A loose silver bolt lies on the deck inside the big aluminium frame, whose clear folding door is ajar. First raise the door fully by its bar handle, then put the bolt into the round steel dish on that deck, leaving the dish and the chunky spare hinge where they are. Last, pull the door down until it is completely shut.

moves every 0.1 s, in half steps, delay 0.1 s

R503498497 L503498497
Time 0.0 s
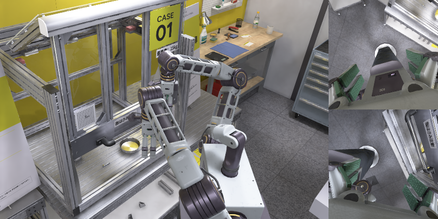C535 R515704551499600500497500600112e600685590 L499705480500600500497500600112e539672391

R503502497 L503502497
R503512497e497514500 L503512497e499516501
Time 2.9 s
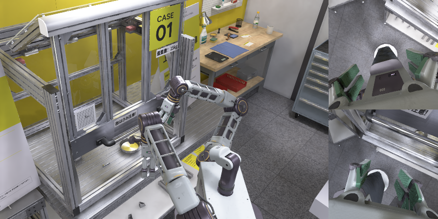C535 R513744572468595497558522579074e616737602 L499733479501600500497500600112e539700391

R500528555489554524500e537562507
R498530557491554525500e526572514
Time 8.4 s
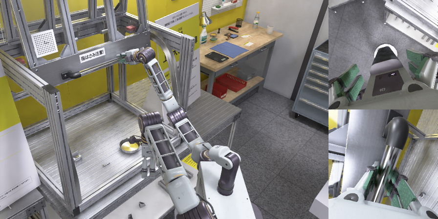C535 R450706676434540563529592472028e536767614 L499733480501600500497501600112e539700390

R491492503e495488494
hold
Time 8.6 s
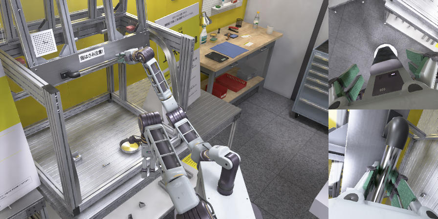C535 R449706677434540563529591471029e535766613 L499733480501600499497501600112e539700390

hold
hold
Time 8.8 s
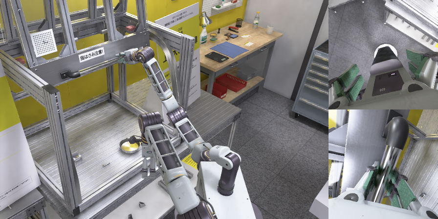C535 R449706677434541563529591471028e536765613 L499733480500600500497500600112e539700390

R500494497
R503496497501498499533
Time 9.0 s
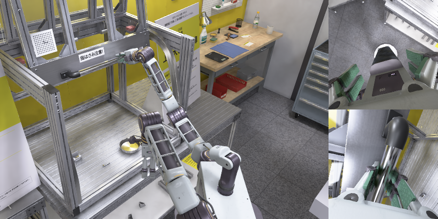C535 R449706677434541563529591471028e536765613 L499733480501600499497501600112e539700390

R504496499
hold
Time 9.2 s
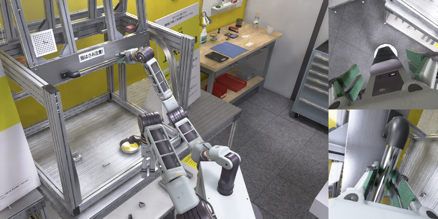C535 R449706677433540563529591472030e536765613 L499733480501600499497501600112e539700390

R506496497
L506496497
